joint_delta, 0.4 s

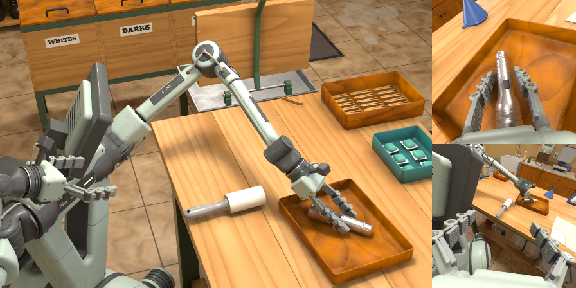R joints 85 54 -9 130 -55 83 26, 296 -97 297, 29 86 -42, 94 -34 -5, 116. L joints -40 135 31 100 -108 33 66, 724 307 29, 76 1 -65, 2 -100 0, 47. Torso joints 222. Camera 1123 -978 1205, -42 70 -58, 87 49 -4

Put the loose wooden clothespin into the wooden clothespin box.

R500500500500500500500500 L552488498516559527448540
